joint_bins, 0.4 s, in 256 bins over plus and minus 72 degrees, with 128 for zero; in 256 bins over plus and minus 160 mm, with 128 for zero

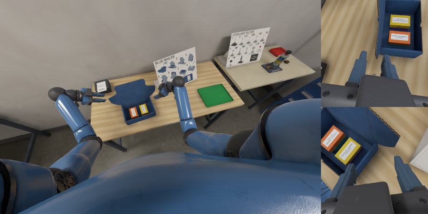R joints -3 14 104 29 -93 -46, 580 -79 180, 34 50 -79, 84 -54 2, 74. L joints 28 26 89 51 -112 -91, 576 300 222, 26 -67 -69, -97 -17 -19, 30. Torso joints 717. Base. Head -10 60. Camera 96 -12 826, 49 -9 -87, -18 -98 0

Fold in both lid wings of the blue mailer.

138 155 90 154 114 69 199 128 128 128 128 128 128 82 128 128 128 128 128 128
